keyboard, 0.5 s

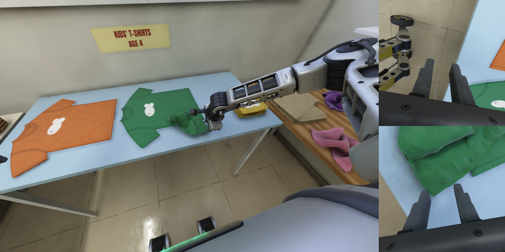R 92 461 409, -5 93 35, -20 -36 91, 36. L -424 259 112, 8 100 2, -26 0 96, 25. Base. Head -17 49. Camera 502, 0 75 66, 100 0 0

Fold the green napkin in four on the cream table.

R> d1 f7 w11 k16 q3 l3
